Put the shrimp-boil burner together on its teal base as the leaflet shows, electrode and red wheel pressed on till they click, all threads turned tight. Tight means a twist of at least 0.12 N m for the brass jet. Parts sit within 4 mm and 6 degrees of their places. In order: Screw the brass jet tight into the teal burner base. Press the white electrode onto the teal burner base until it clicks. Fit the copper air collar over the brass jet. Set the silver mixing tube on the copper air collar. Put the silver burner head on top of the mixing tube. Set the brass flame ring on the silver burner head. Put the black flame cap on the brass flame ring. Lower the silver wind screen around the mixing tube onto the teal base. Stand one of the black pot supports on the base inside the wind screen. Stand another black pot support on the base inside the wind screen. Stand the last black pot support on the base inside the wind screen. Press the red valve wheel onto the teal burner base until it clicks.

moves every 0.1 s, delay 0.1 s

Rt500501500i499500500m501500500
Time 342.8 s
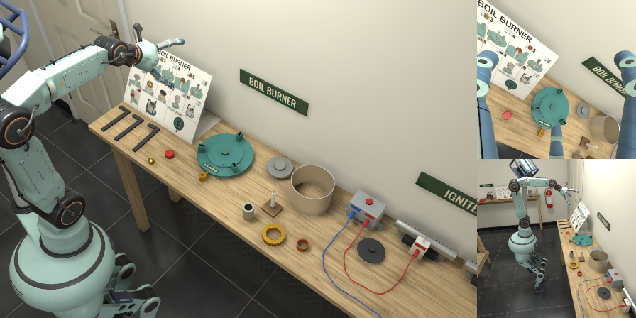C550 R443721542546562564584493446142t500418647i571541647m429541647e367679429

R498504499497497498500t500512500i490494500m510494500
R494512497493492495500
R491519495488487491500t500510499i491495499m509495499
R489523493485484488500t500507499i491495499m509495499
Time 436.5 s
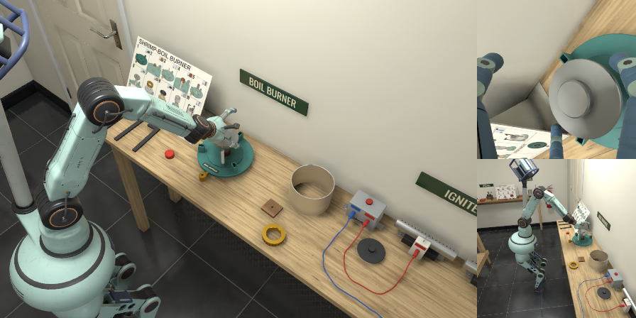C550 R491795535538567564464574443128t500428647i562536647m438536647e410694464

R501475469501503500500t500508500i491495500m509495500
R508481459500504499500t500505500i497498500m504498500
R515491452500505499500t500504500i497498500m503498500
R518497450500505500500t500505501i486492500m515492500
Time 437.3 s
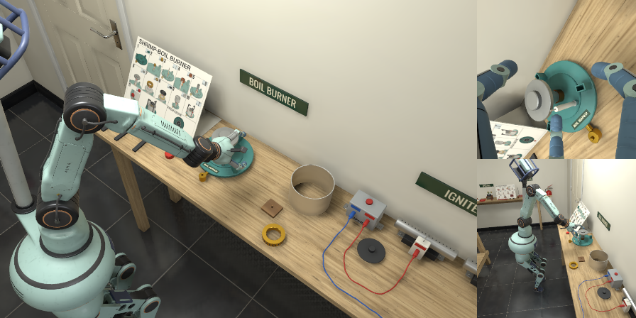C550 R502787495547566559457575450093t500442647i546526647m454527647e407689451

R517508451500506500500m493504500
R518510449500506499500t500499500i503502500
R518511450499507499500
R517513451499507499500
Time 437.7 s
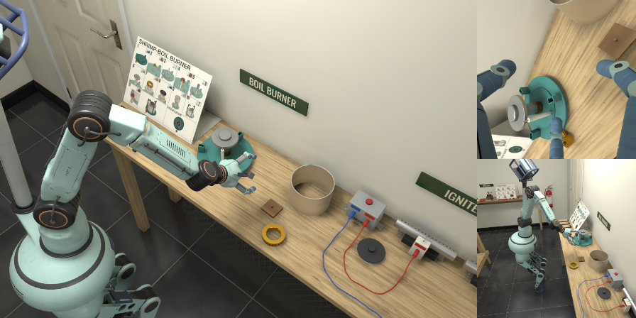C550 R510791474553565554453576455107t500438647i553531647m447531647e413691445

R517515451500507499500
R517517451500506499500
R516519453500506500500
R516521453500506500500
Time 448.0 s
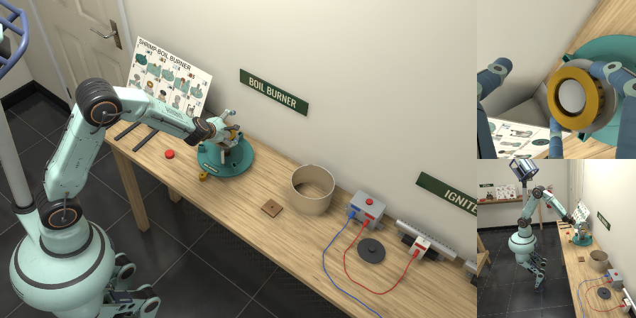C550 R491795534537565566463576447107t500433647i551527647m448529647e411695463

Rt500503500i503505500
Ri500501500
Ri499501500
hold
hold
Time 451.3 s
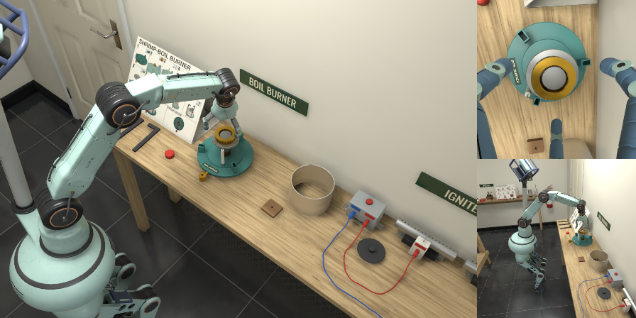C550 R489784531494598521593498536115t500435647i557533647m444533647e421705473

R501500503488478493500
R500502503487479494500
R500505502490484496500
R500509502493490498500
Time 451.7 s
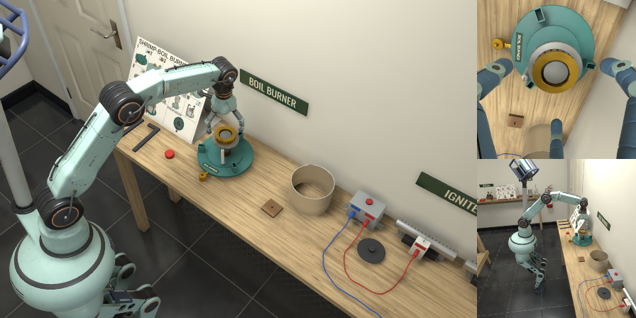C550 R490785532499600503578499562115t500435647i557533647m444533647e421709478

R501506501497495499500
R500503500
hold
hold
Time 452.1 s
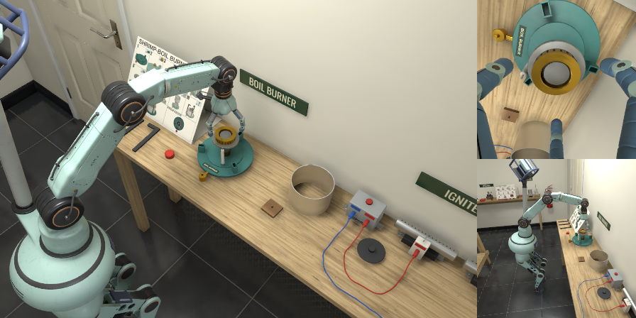C550 R490786532500600500576500566115t500435647i557533647m444533647e422710479

R501506500
R501513500
R501523500
R501529499
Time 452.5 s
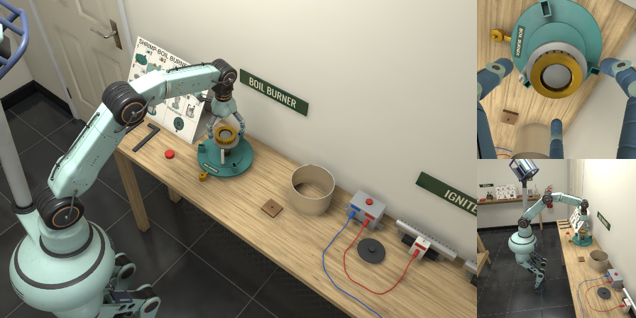C550 R490792532500600500576500565115t500435647i557533647m444533647e422711480

R502529500
R501525500
R500517500
R500510500
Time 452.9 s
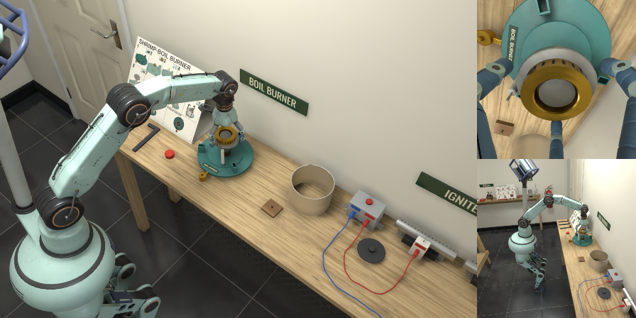C550 R490802532500600500576500565115t500435647i557533647m444533647e424714481

R500505500
hold
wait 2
Rt500505500i497498500m503498500
hold
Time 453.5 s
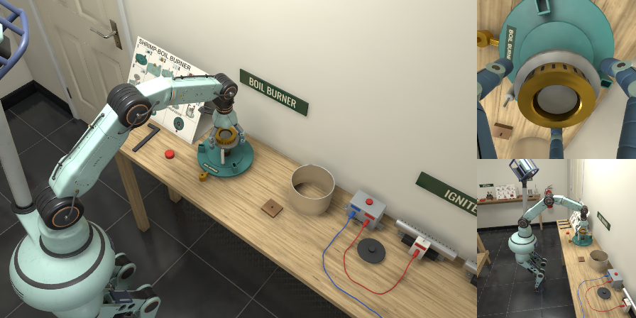C550 R490804532500600500576500565113t500436647i556533647m444532647e424714481

Ri497498500m503498500
Rt500502500i497498500m503498500
Ri497498500m504498500
Rt500497500i497498500
Ri496498500m504498500
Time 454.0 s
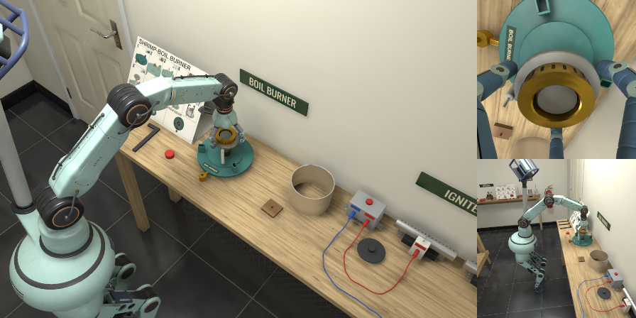C550 R490804532500600500576500565104t500439647i552530647m449530647e424714481

Rm499500500
Rt500506500i495497500m505497500
Rt500521499i476486497m524486497
Rt500537494i457475488m544475487
Rt500546488i444468476m556468475
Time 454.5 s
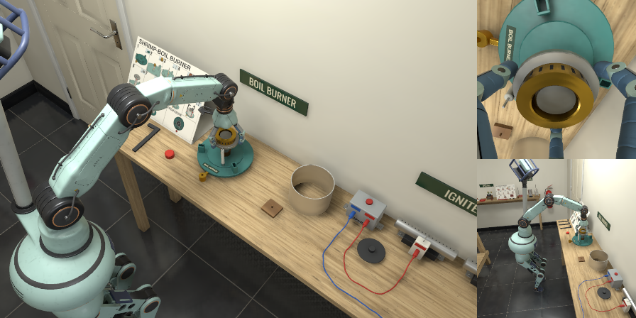C550 R491804532500600500576500565098t500442647i549528647m451528647e425714481

hold
Ri445469476m555469476
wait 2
R500496500
R500494500
R500494500
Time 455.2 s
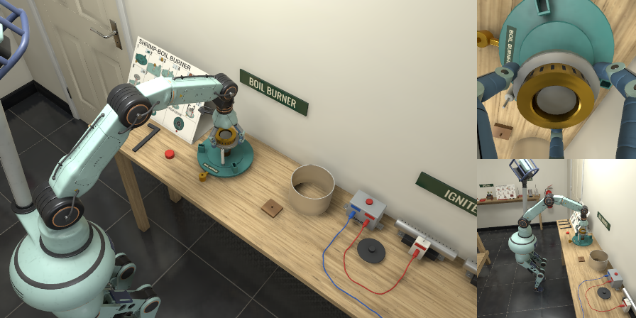C550 R490803532500600500576500565096t500444646i549528647m451528646e424714481

R499495501
hold
R499497501
R499498500
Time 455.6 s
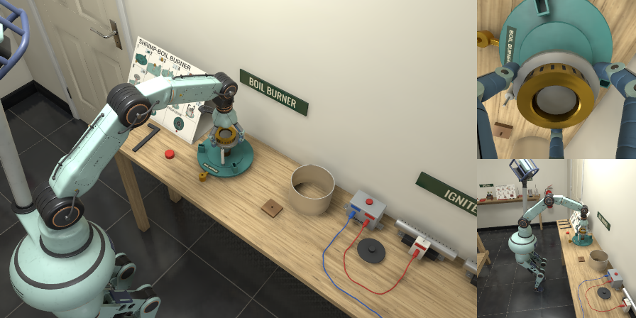C550 R490803532500600500576500565096t500444646i549528647m451528646e424714481

R499500500
R499501500
R500501500
hold
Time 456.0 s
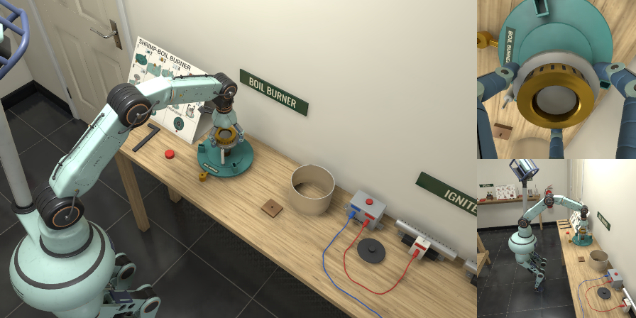C550 R490804532500600500576500565096t500444646i549528647m451528646e424714482

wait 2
Rt500523497i469483494m531482494
Rt500499500i500500501m500500501
Rt500498500i502501500m498501500
Rt500496500i503502500m497502500
Rt500490500i508505500m492505500
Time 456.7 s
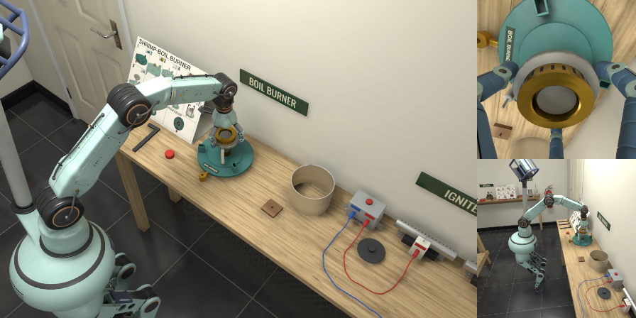C550 R490804532500600500576500565103t500441646i551530647m448530647e424714482

Rt500490500i509505500m491506500
Rt500494500i506503500m495503500
Rt500499500i502501499
hold
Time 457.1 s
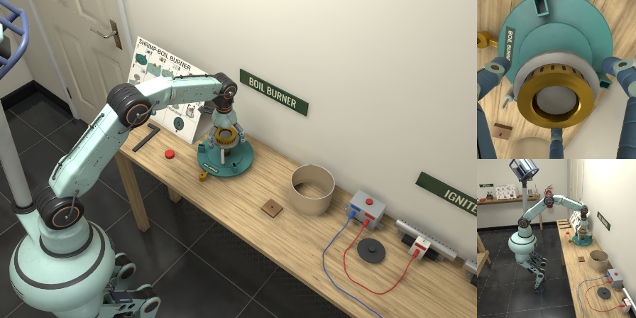C550 R490804532500600500576500565120t500432646i559534647m441534647e424714481

hold
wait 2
R500494500t500513500i489494500m510494500
R500485500
R499475499t500511500i489494500m509494500
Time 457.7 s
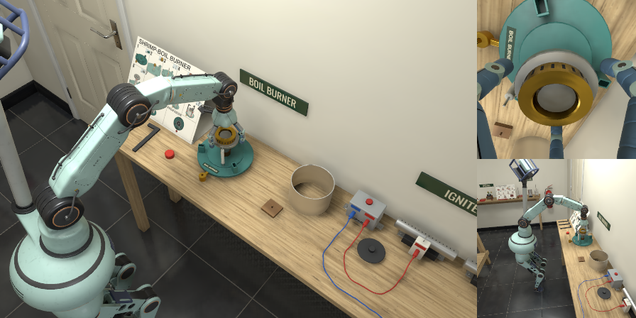C550 R490801532500600500576500565102t500442647i551530646m448530647e424713481

R498468498i489493500m510494500
R492465493t500502500i489494500m510494500
R486468488t500504500i489494500m510494500
R482481485t500507500i490494500m510494500
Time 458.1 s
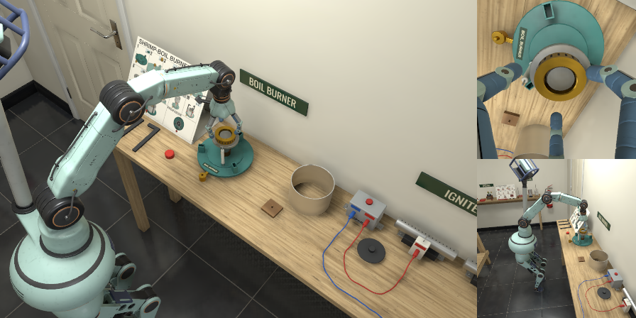C550 R487787529500600500576500565081t500447646i539523646m459523647e419706477

R482493484t500508500i490494500m511494500
R486499488t500512500i490494500m511494500
R492500493t500512500i490494500m511494500
Rt500512500i491495500m510494500
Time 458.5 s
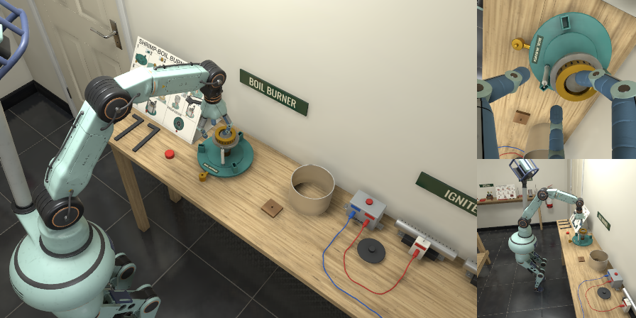C550 R481785524500600500576500565053t500460647i527516646m472516647e414700473

Rt500512500i496498500m505497500
R500501500t500512500i497498500m504498499
Rt500509497i487492495m514492494
Rt500504500i499499500m502499500
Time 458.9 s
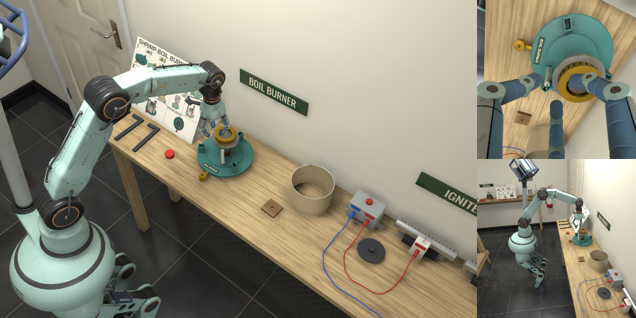C550 R481785524500600500576500565031t500475646i519511646m481511646e413700473

Rt500512495i486492493m514492493
Rt500500501i505503502m494503502 B501498501
B502495502
Rt500494503 B503490503
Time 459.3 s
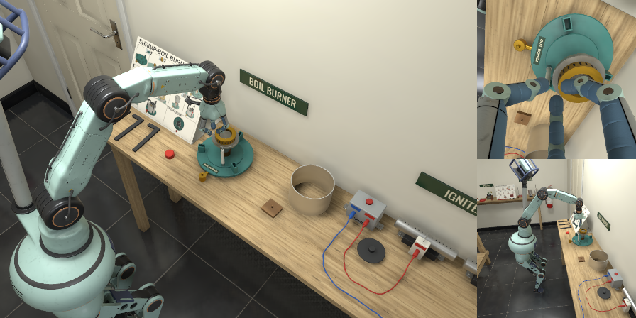C550 R481785524500600500575500566025t500478645i517510645m483510645e414700472

B505486504
Rm499501501 B507483505
B508480506
B508477507
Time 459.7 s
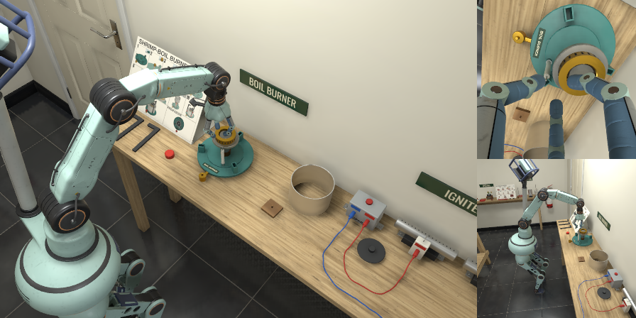C550 R487785522500600500575500567033t500475647i521512646m479512647e420700469

B510473508
B511470509
R501500500 B512468509
B513467510
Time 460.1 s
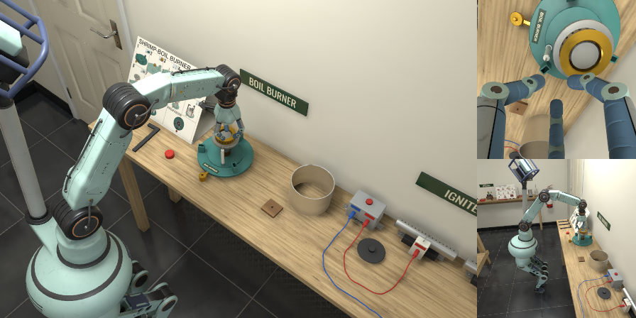C550 R497785518500600500573500569033t500475647i521512646m479512647e431700464

B514464511
B514463511
B514462511
B514461512
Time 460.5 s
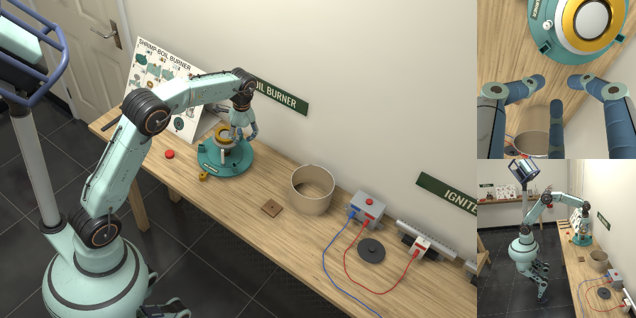C550 R509785514500600500570500571033t500475647i521512646m479512647e446700458

B515461512
B515462512
B514463511
B513464511
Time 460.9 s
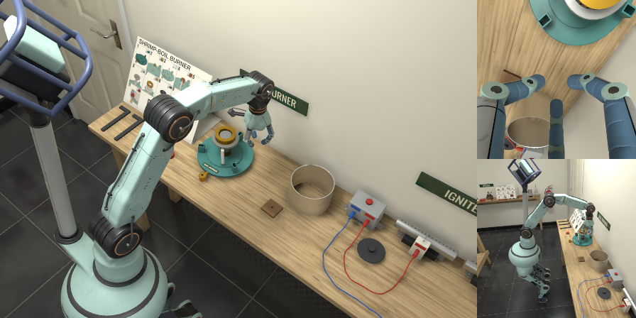C550 R522785511500600500568500573033t500475647i521512646m479512647e461700453

B513465511
B513467510
B512469509
B510472508
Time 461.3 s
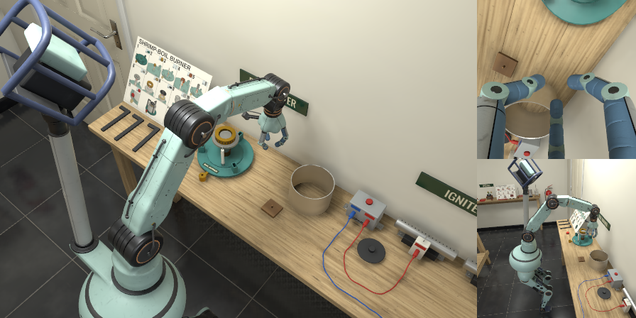C550 R534785508500600500566500576033t500475647i521512646m479512647e474700448

B509475507
B508478507
B507481506
B506484505
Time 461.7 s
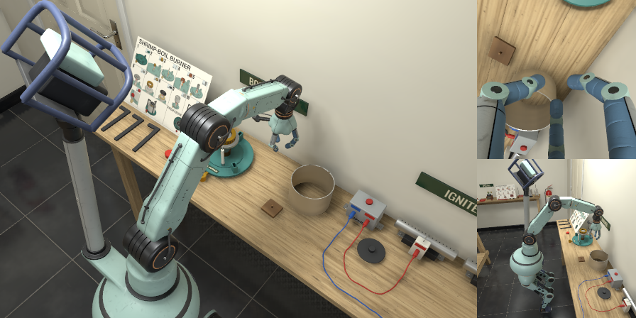C550 R542785506500600500564500577033t500475647i521512646m479512647e483700445

B505488504
B503492503
B502496501
hold
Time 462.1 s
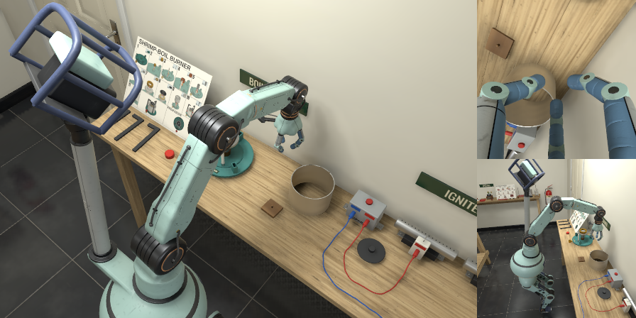C550 R545785506500600500563500577033t500475647i521512646m479512647e487700444

hold
hold
hold
hold
R505499494502501498500
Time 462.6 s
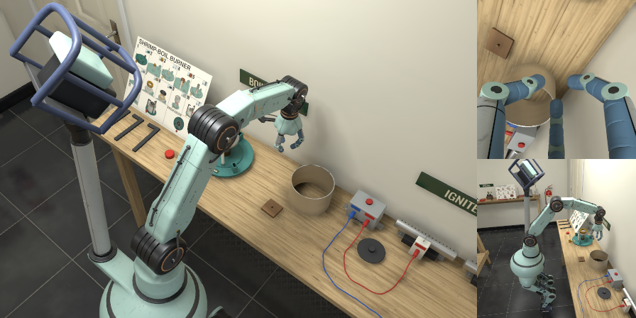C550 R545785506500600500563500577033t500475647i521512646m479512647e487700444

R511498486504502496500
R519497476507503492500
R527497468510504487500
R531497462511505484500
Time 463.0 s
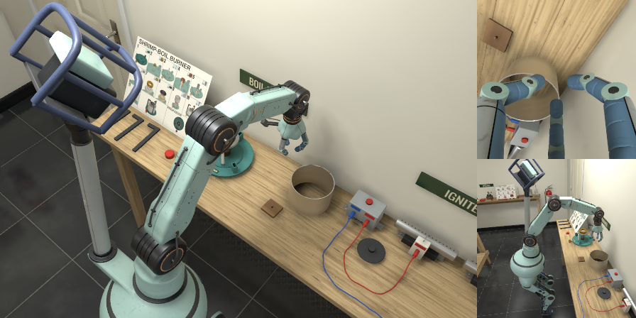C550 R551784499509599508565488575033t500475647i521512646m479512647e484694436

R532498459510505483500
R533499459509504483500
R533501461506504484500
R535504460503504486500
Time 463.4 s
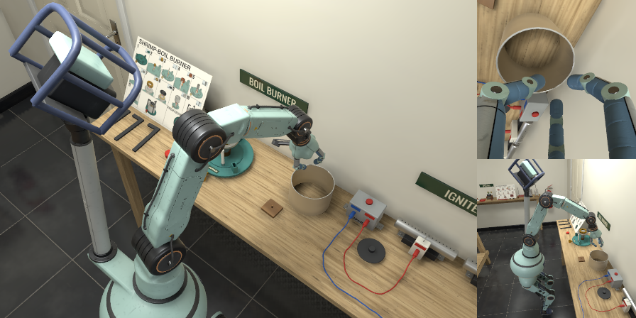C550 R566783482533592521564462567033t500475647i521512646m479512647e479688425

R535506460500504490500
R535508461498504494500
R535510461496504498500
R535511462494503502500
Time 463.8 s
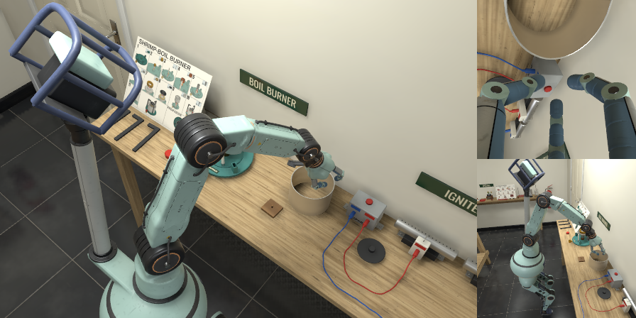C550 R581786465545587519562454563033t500475647i521512646m479512647e484689423

R535512462493503506500
R536515462493503511500
R535516464493502514500
R533517466493501516500
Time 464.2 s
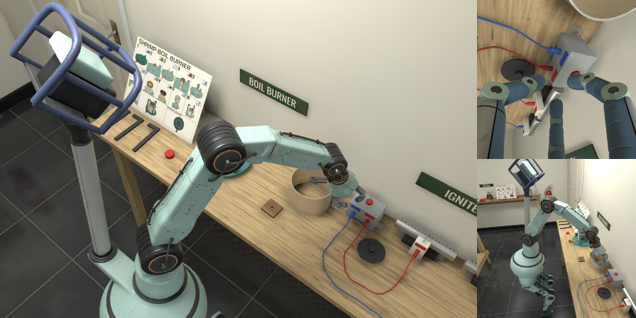C550 R596792448534593509569468565033t500475647i521512646m479512647e501699422

R532518467494501517500
R531519468496501516500
R528519471498500514500
R522520477498500511500
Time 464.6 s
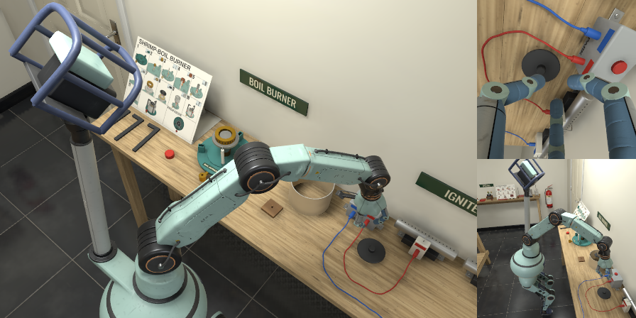C550 R609800434510599501575491565033t500475647i521512646m479512647e522719419

R516520483499500508500
R509517491
R503512497500500501500
R500505500
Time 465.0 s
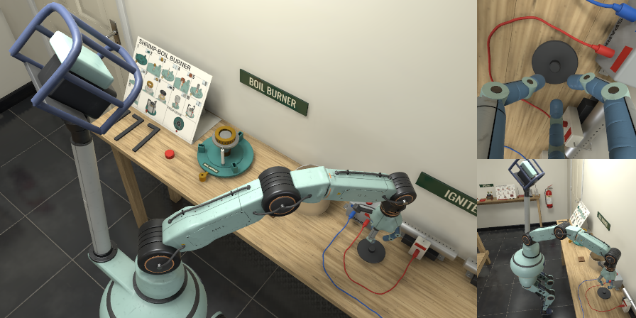C550 R615808428500600500575500566033t500475647i521512646m479512647e530731417

hold
hold
R500506500
R500514499
